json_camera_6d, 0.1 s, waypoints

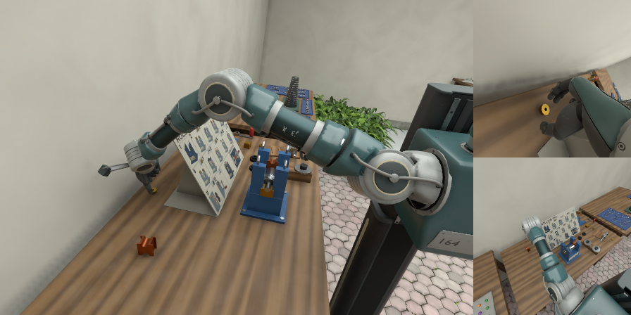R -303 95 909, 7 78 62, -40 -55 74, 46, tips 15 16 124, 24 77 126, 7 77 125, -10 41 66, -22 39 59. Base. Camera 1362, 8 -87 -49
{"arm": {"position": [-0.303, 0.095, 0.909], "rotation": [-0.914, 0.301, -0.270, -0.398, -0.545, 0.738], "gripper": 0.046, "thumb": [0.015, 0.016, 0.124], "index": [0.024, 0.077, 0.126], "middle": [0.007, 0.077, 0.125], "ring": [-0.010, 0.041, 0.066], "little": [-0.022, 0.039, 0.059]}, "base": [0.000, 0.000, 0.000]}

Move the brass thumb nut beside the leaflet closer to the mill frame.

{"arm": {"position": [-0.301, 0.097, 0.913], "rotation": [-0.918, 0.293, -0.267, -0.390, -0.548, 0.740], "gripper": 0.047, "thumb": [0.015, 0.016, 0.124], "index": [0.024, 0.077, 0.126], "middle": [0.007, 0.078, 0.125], "ring": [-0.010, 0.041, 0.066], "little": [-0.022, 0.039, 0.059]}, "base": [0.000, 0.000, 0.000]}
